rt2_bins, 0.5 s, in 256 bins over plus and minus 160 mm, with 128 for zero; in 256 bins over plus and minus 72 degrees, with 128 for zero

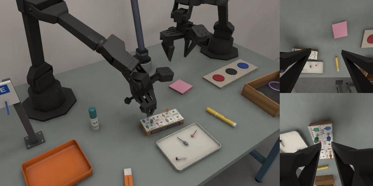R 371 -174 77, 5 31 -95, -99 15 0, 22. L 282 -3 200, 2 -1 -100, 1 100 -1, 66. Camera 842 -463 596, -69 37 -62, 48 88 -1

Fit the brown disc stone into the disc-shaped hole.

0 203 126 119 149 126 119 172 128 128 128 128 128 128 0
